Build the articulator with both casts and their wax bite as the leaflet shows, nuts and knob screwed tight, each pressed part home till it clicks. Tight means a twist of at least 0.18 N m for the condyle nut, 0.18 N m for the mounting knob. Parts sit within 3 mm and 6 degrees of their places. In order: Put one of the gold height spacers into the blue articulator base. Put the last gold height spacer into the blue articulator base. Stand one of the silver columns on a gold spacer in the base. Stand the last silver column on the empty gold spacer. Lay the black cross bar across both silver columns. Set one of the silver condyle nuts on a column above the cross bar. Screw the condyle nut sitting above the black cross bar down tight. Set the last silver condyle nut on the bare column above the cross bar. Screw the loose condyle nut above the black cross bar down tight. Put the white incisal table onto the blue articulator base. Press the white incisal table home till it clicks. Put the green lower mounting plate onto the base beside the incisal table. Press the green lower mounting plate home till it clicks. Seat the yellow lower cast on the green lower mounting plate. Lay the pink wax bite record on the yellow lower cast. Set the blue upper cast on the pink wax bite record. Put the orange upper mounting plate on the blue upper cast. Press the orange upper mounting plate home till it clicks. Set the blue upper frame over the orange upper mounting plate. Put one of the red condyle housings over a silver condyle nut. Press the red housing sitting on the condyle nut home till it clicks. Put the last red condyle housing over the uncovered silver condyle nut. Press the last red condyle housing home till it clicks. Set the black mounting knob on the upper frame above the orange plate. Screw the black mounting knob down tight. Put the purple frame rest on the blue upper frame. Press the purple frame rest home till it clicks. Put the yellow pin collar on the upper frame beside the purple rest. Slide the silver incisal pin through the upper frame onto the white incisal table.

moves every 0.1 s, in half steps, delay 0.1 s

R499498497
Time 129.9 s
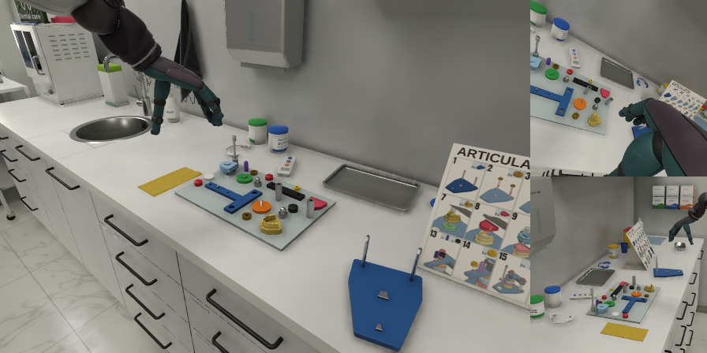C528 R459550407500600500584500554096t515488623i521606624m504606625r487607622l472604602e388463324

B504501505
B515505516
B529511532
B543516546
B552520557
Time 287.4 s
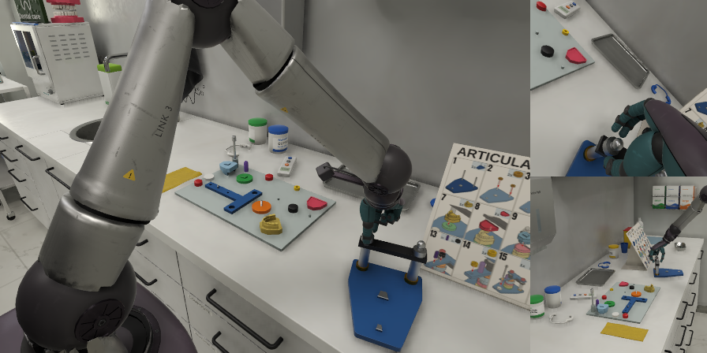C528 R555606392501600499525501597035t515522624i524572625m506572625r490540566l478539560e486499353

R496508493500350503500m500495500
R496508493500352503500t500505500i500496500m500495500
R496508493498352504500t500504500i500496500m500496500e580588528
R498508491498380504500t500499500i500496500e561576529
R496506493498422504500t500503499i499500500m500499499
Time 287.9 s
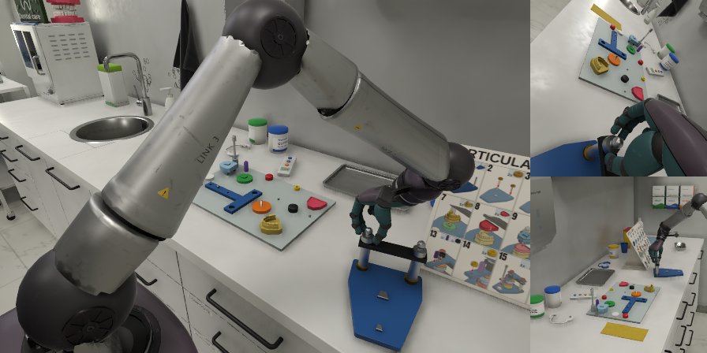C528 R555607392502600501433501574023t515527625i524566625m506565625r490540566l478539560e502513356

R498504494498488504500t501508498i499497499m500496498r500500498l500501498
R498502494499554501500t501514497i499495499m500494498r500500497l501500497
R498500494499604501500t501510498m500495499l501501497
R498498494500632500500t501507498i500497499r500500497l501501497e433430479
R496500496500644500500t502508498i500496499r500500497
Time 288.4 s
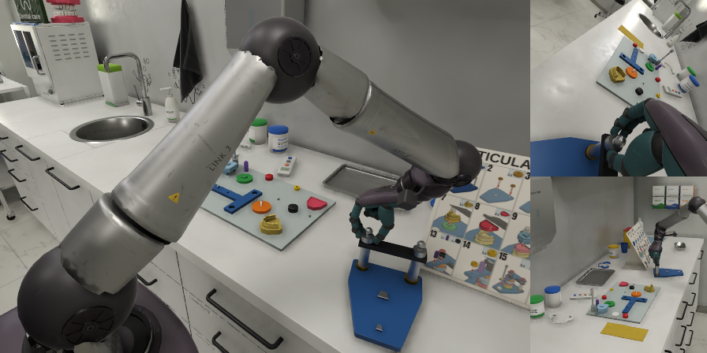C528 R554608391500600500441500581019t514530624i523565625m507564625r491540563l479539557e499509354

R496500496500650500500t503510498m499494498l500500498
R497498497500650500500t503511497i499496499r499500497l500500498
R497498497500650500500t503512497i499495499m500494498l500500498e402444504
R497498497500644500500m500495498r500501497l500501498
R497498500500636500500r500501498l500501498
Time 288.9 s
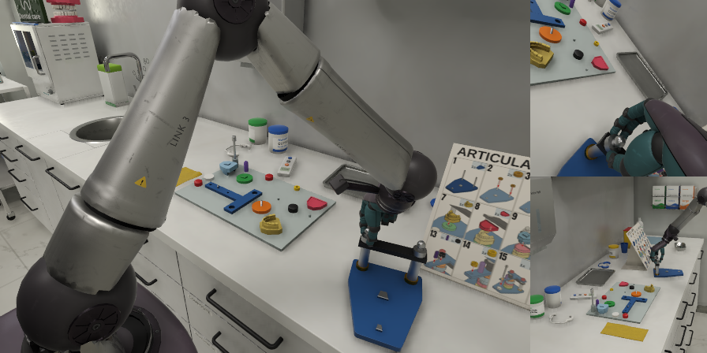C528 R555608391500600500533500594018t515530624i523564625m506562625r490540559l479540553e482497353

R497498500500618500500
R497498500501600499500
R497498500500584497500t503511497r500501499l500501499e419522580
R499498501500574497500m500496499
R499498501499568499500i499496499r500501499
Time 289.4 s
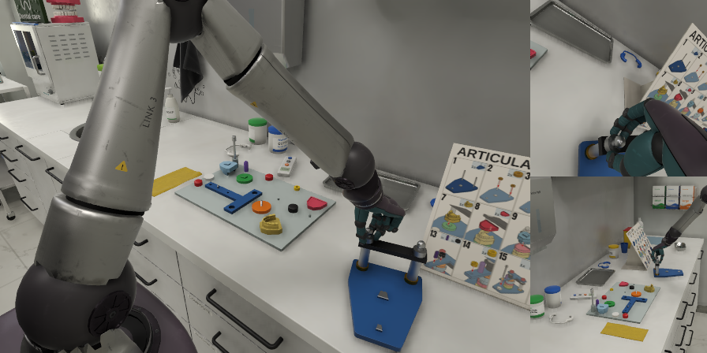C528 R554608391499600500587501549018t514530624i523564625m506562625r490542557l478542551e467497364

R499498501500566497500r499501499
R499498501499566499500t503510498
R499496501500568497500
R499496501499580499500t503509498
R499498501499594499500i500497499m500497499e412692621
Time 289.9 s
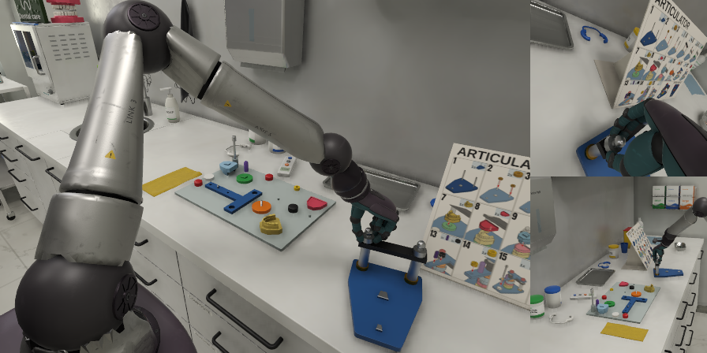C528 R554608391499600500600501507018t515530624i523564625m506562625r489543556l478542551e448516387

R499498501499614499500t502507498i500498499m500498499
R500498503499630499500t502506498r500500501l501499501
R499498501497614497500t502505499i500498500m500498499r500500502
R500498500497578497500t503509498i499496500m500496499
Rt504512497i499495499m500494498r500501500
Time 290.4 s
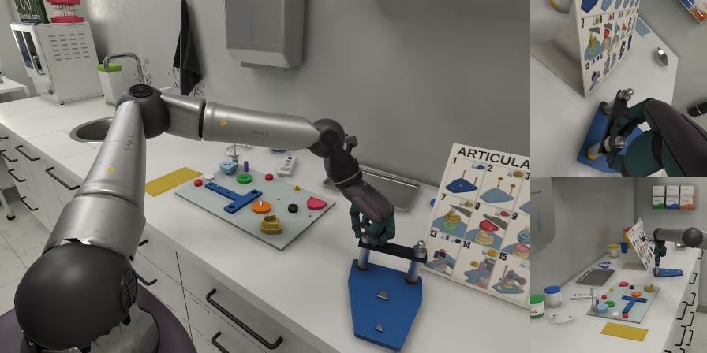C528 R554608391499600500579501439019t514529624i524565625m506563625r490542557l478541552e443548402

Rt504513497l500500499
Rt504511497r500500499
Rt503510498m500495498r500500499l500501499
Rt503508498i500496499m500496498
Rt501504499i500498499m500498499
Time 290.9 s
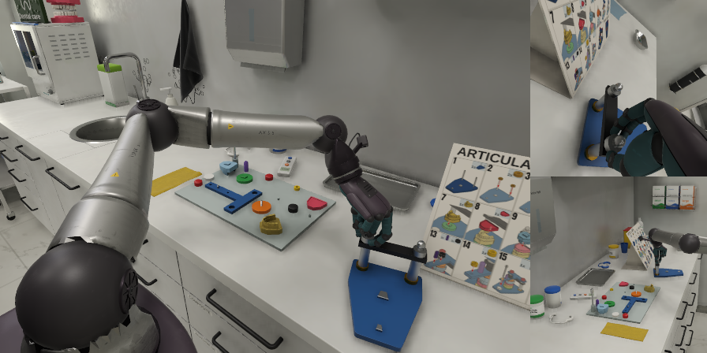C528 R554608391500600500572500431019t515529624i524565625m506563625r490543556l478542551e444550403

Rt500500499i500501500m500501500l500499500
R500496500500472500500t500498500i500503500m500503500r500500501e486486496
R501494499500430500500t500496500i500504500m500504500
R500494497500396500500t501493500i500507500m500508500r500499502l501499502
R500494494501382499500i500504500m500508500r500498504l501499505
R500496494501384499500r500500504l501499505e543304403
R500496494500390497500t500499500m500501500r500500504
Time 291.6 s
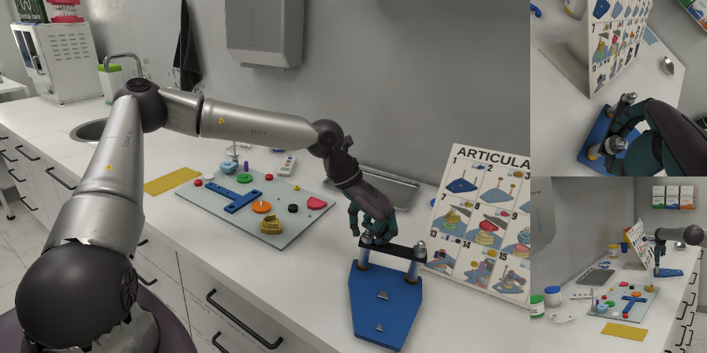C528 R554607392498600500597502475035t515522624i524572625m506572625r490541560l478540554e443527395

R499494496500394497500r500500503
R499492496500396497500l500500502
R499486499500398497500r500500502e634372317
R500484500502394496500r500500502l500500502e622418342
R501488501502388496500e605460383
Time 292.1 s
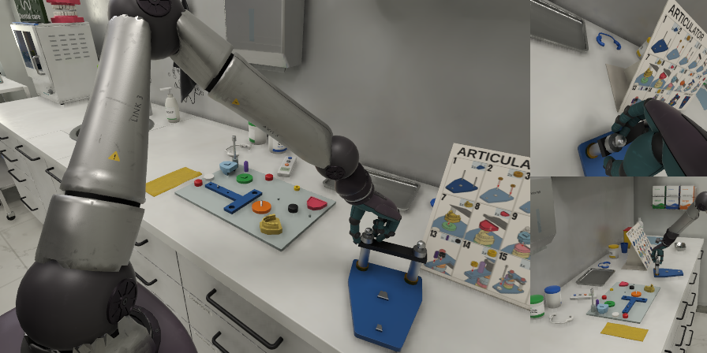C528 R554608391498600499590502543035t515522624i524571625m506572625r490542564l478540558e467497363

R501492501503378497500r500499501l501500501e598492421
R503498500503366497500r500499501e598518454
R501502499504358499500l501500501
R500506497503354500500
R499506496501352501500t500504500i500496500m500495500
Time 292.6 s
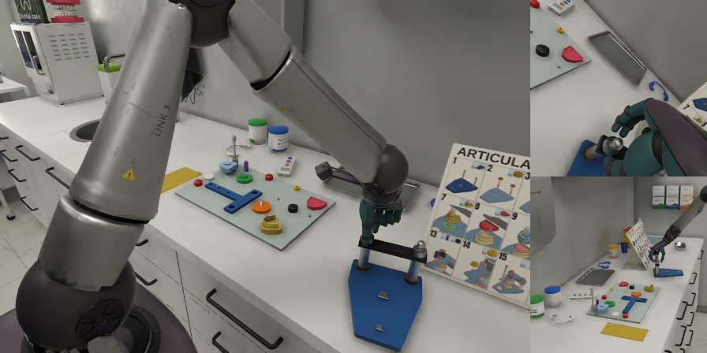C528 R554606392501600499538501593035t515522624i524571625m506572625r490541566l479539559e482497353

R498508494500350503500e600574513
R496508493500350503500t500504500i500496500m500495500e592582523
R495508491500350503500t500503500i500496500m500496500e582588529
R496506493498372504500t500503500i500496500m500497500
R496504493498414504500t500503500
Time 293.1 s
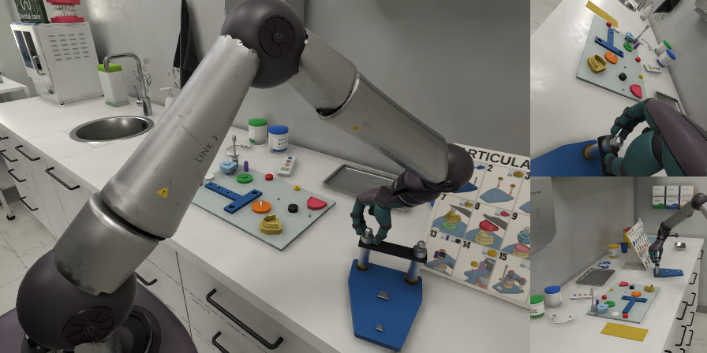C528 R555607392502600501436500577024t515526624i524566625m506565625r490541566l479539560e502512356

R498502494497474503500t500501500i500499500
R498502494499544501500t500504499i500498499m500498499r500500499l500500499
R499500496500596500500t501509497i499495498m500496498r500500497l500500497
R499500496500630500500t501510497i499494498m500495498e439430479
R499498496500644500500t502510498i499494499m500494498r500500497
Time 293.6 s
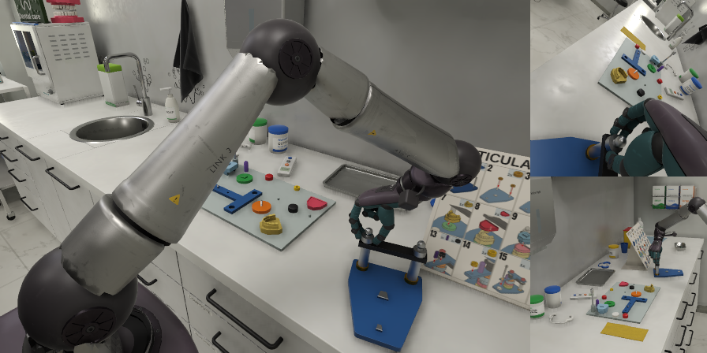C528 R554608391500600500432500573020t515529624i524565625m506564625r490541565l479540558e502512355

R497498497500648500500r500500497l501501498
R497498497500650500500l501501498e405434496
R497498497500650500500t502511497r500500497l501501498
R497498497500646500500l500500498
R499498499500634500500r500501497l500500498
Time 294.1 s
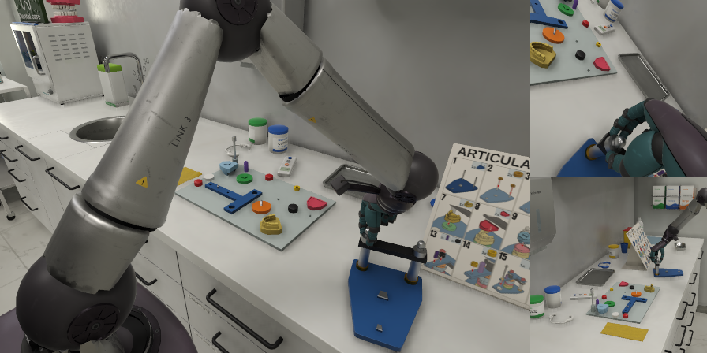C528 R554608391500600500532501595019t515529624i524564625m506562624r490541560l479541554e483497353

R499498499500618497500e416486537
R499498499500598497500r500501498l500501498
R497498500500582497500
R499496501499572499500
R499496501499566499500i499494498r499501499l500501499
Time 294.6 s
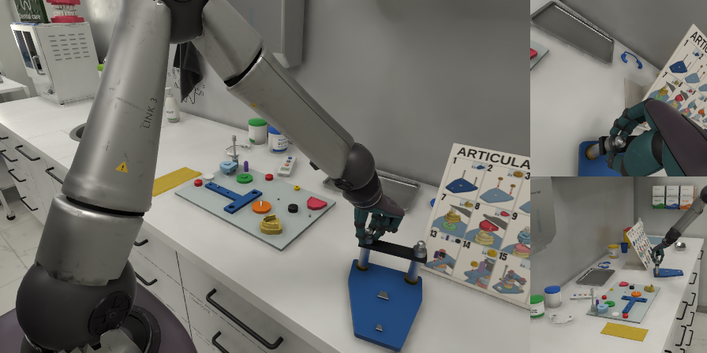C528 R554608391499600500584501554019t515530624i524564625m506563624r490541557l479541552e471496360

R499496501499564499500
R500496500501566499500
R500496500501568499500
R500496500501576499500e399656630
R499498499499590499500
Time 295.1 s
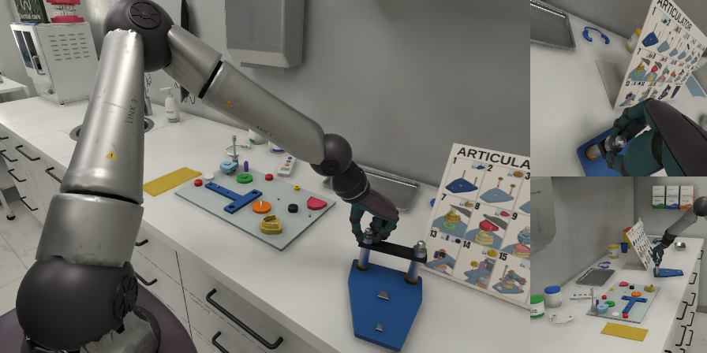C528 R554608391499600500600501509019t515530624i524564625m506563624r490542556l478542551e449515387

R500498500499608499500
R500498500499626499500
R500498500499620499500
R499498499499586499500
R500498497499548499500
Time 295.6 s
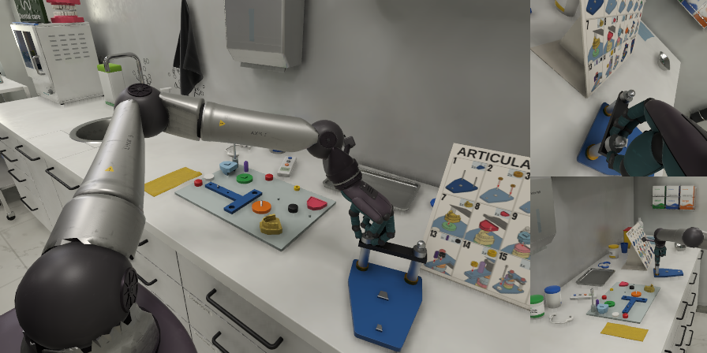C528 R554608391499600500585501447019t514530624i524564625m506563625r490542556l478542551e442544401

hold
hold
Rt504510497r500501499
hold
Rt502506499i499497499m500497499
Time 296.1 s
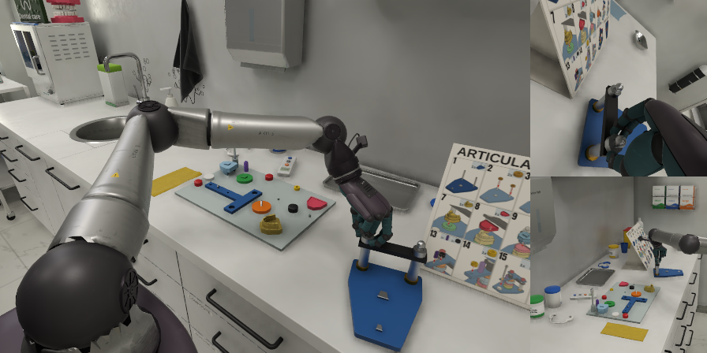C528 R554608391500600499572500431019t514530624i524564625m506563625r490542556l478542551e443550403

Rt499501500i500499500m500499500r500499500
R501496499500480500500t499498500i500502500m500502500
R501496499501438501500t500496500i500504500m500504500e478444484
R500494497501402501500t500494500i500507500m500508500r500499502l500499501
R499494496501384499500i500505500m500508500r500499506l500499503
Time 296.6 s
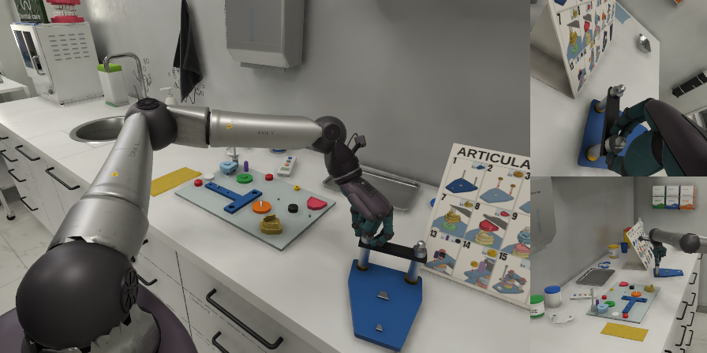C528 R554608392499600500582501443025t514527624i524567625m506567625r490542556l478542551e442543401

R500494494501384499500t501496500i500503500l501498505
R500496494500388497500m500501500l500499503
R500496494500394497500r500500502l501498504e612300342
R499494496500396497500r500500502l501499504
R497488497500398497500r500500502l501499503e635364314
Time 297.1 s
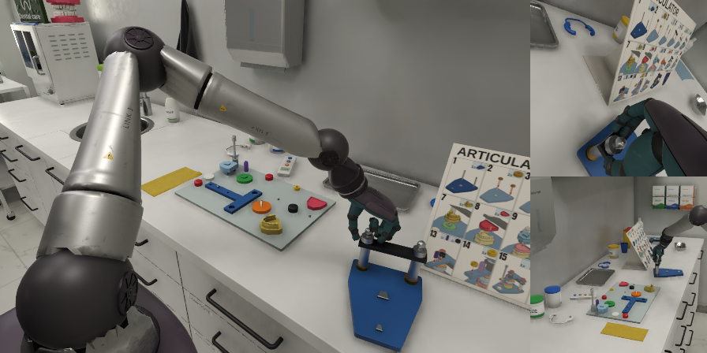C528 R554608391498600500599502515035t515522624i524571625m506572625r490541562l478539557e456506378

R499486499500394497500r500500502l500500502e626408332
R501486501502388496500r500500502e610452371
R501492501503380497500e599486413
R501496501503368497500e597512449
R501500501504360499500r500499501
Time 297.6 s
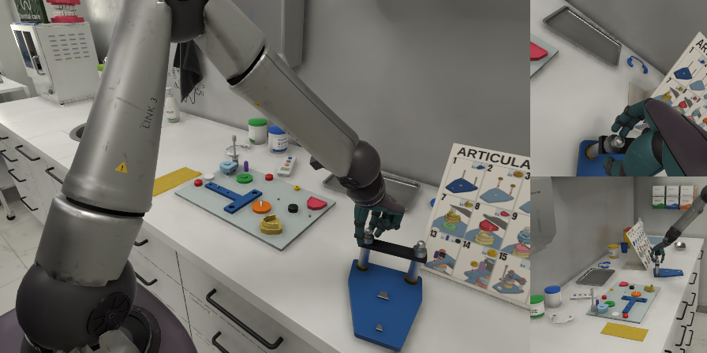C528 R554607391499600498564501576035t515522624i524571625m506572625r490541565l478539559e478495354

R500504497503354500500
R499508496501352501500t500504500i500496500m500496500e603562502
R496508493501352501500e598574512
R496508493500350503500i500496500m500496500e592582520
R496508493498350504500t500503500i500496500m500496500e585588524
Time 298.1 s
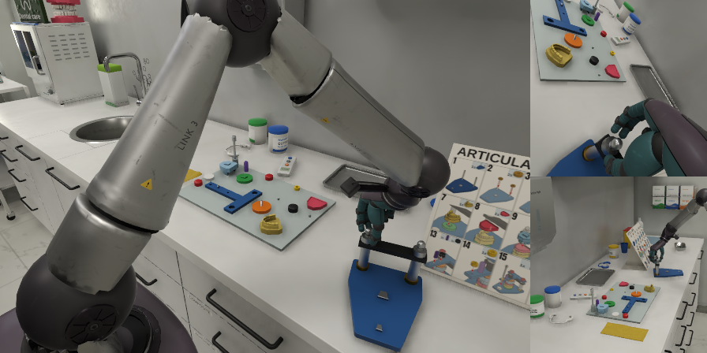C528 R555607392502600500474500597028t515525624i524568625m506568625r490540566l478539559e496506354

R498508491498364504500t500503500i500496500m500496500e571582526
R496506493498404504500e547562523
R496504493498460504500t500503500i500500501
R498502494499530501500i500498500
R498500494500588500500t500505499i499496499m500498499r500501498l501500498
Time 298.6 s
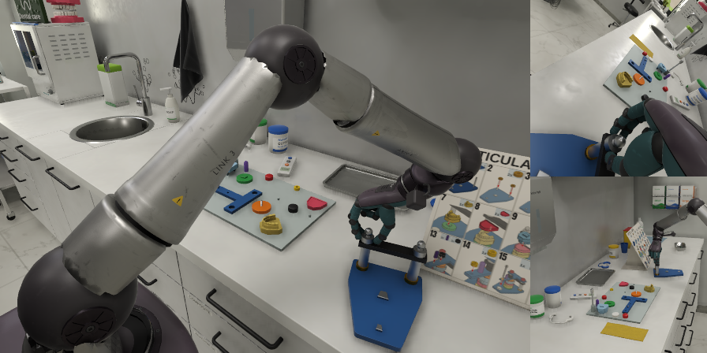C528 R554608392500600501419500559022t515528624i524566626m506564625r490540566l478539559e504515357

R499500496500624500500t501509498i499494498m500496498r500500497e443432478
R499500496500642500500t502510497i499494498m500495498r500500497l501500497
R497500497500648500500r500500497
R497498497500650500500t503511497i499493498m500494498r500500497l501500497e408434493
R500498497500650500500i498492498r500500497
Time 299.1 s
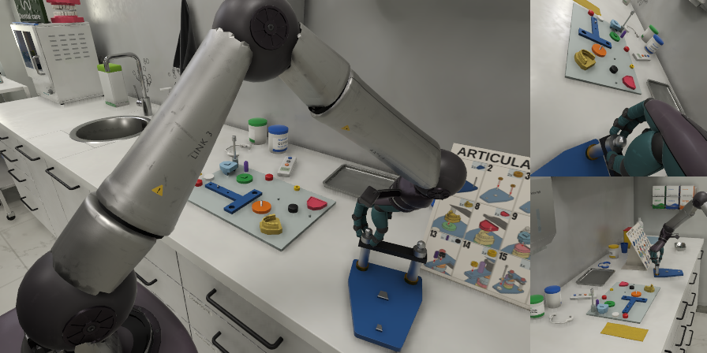C528 R554608391500600500487500599020t513529624i525565626m506563624r490540562l479539556e491502353

R500498497500646500500m500495499r500500497l500500498
R497496497500638500500t503512497r500501497l500500498
R497496497500624500500e414480536
R497498500500604497500r500501498l500501498
R497498500500588497500
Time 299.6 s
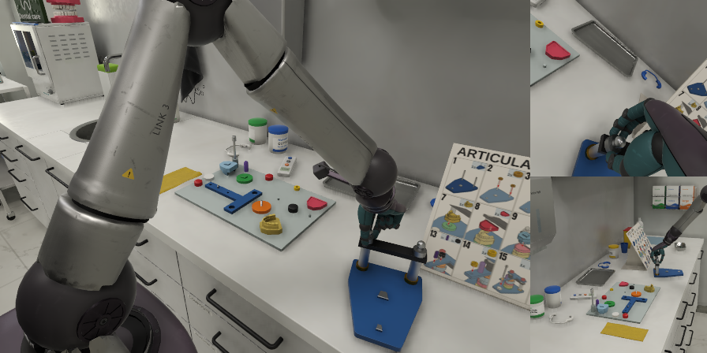C528 R554608391499600500571501570019t515529624i524563625m507562625r490541558l479539553e474495357

R499498501500574497500
R499498501499568499500r499501499l500501499
R499498501499564499500
R499498501499564499500
R499496501500566500500t503512497r500501499l500501500
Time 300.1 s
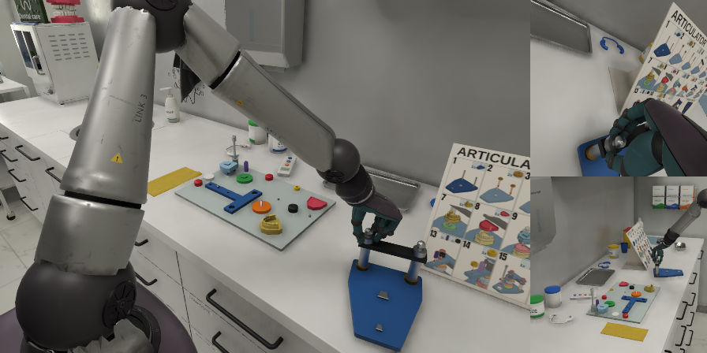C528 R554608391499600500596501527019t515529624i524563625m507562625r490542557l478541551e458504376

R499498501500572500500e397652631
R497498500499588499500
R499498499499604499500
R499498499497624500500t505510498i498495499r500501499
R499500496497624500500
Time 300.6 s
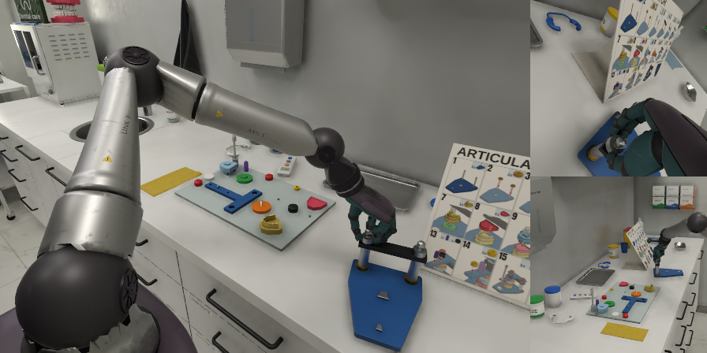C528 R554608392499600501596501474018t515530624i525562625m506565625r490542556l478542551e441536399

R499500496497594500500t502507498i499497499m499494498
Rt500505499i499498499m499495498
R498500494499524499500t499504499r500500501
Rt499505499m500494498
Rt499509498i499495499m500493498
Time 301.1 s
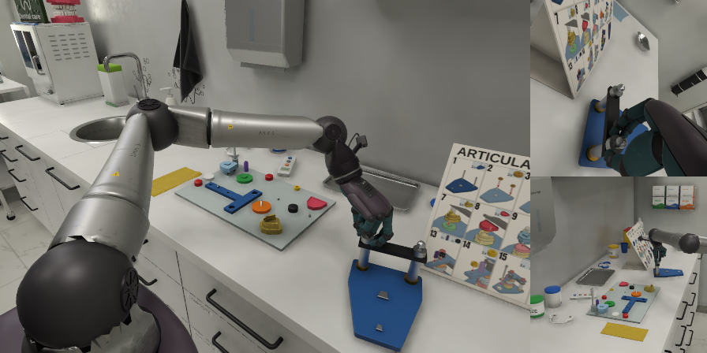C528 R554608392500600500572500431019t518530624i524563625m506564625r490543556l478542551e444550403

Rt499510497m500493497
Rt498511497i499494499m500492497r500500499
Rt499507498i500496499m500495498
Rt500501500i500499500m500499500r499500500
R500498497501486501500t500498500i500502500m500502500r500500501e496494498
R500498497501446501500t500496500i499504500m500504500
R500496497501408501500t499493500i500508500m500507500l500500501
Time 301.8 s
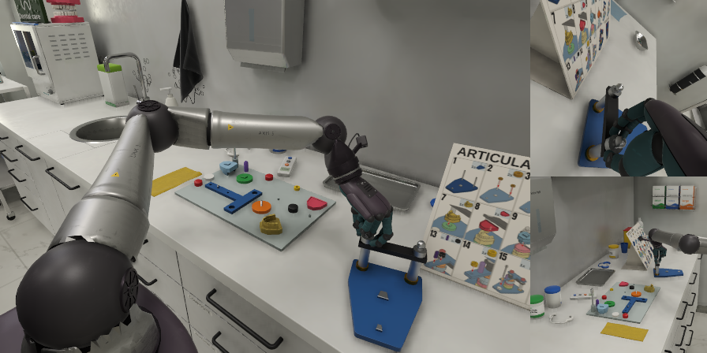C528 R554608392500600500577500436023t518528624i524565626m506566625r490543557l478542551e443549403

R500494497500386500500t498493500i500508500m500507500r500500503l501498503
R500494494500382500500t498496500m500504500r500498506l501497504e529312415
R500496494500386497500i500502500r500499504l500499504
R500494494500392497500t499500500l500500503
R500492497500396497500t499500500i500499500r500500502l500500503e628318322
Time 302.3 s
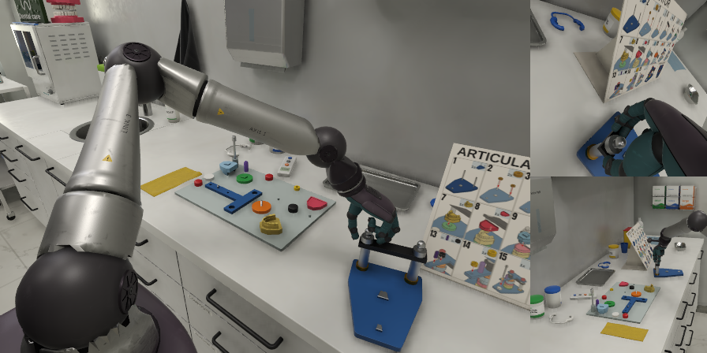C528 R554608391498600500600502498035t516522624i524573626m506572625r490542562l478540556e445523392

R499490499500398497500e636356316
R500488500500396497500r500500502e629400329
R501488501502390496500r500500502l501500501e615442361
R501490501503382497500l501500501e601478403
R501494501504372499500r500499501e596506439
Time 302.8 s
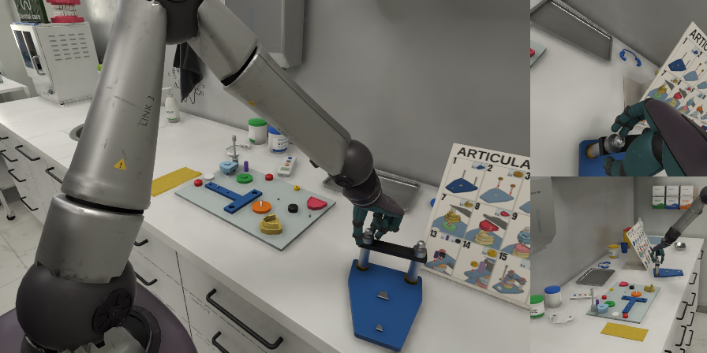C528 R554607391499600498578502562035t515522624i524572626m506572625r490541564l479539559e470496361

R501498501504362499500r500499501
R500504497503354500500
R499506496503352500500t500504500i500494500m500495500e603560499
R498508494501350501500
R496508493500350503500t500504500i500494500m500495500
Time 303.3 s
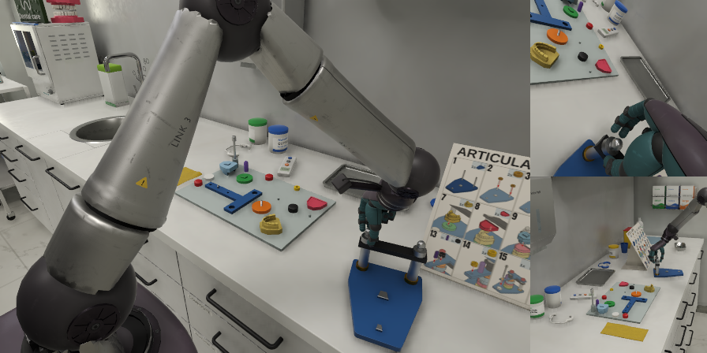C528 R555607392502600500488500599028t515524624i524568626m506568625r490540566l479539559e492502353

R496508493500350503500t500504500i500496500m500496500
R498506491498358504500e573586529
R498506491498396504500t499501500
R498504494497446503500t500503499i499496499m500498499
R498502494499518501500t500508498i499494498m500496498r500500498l500500498
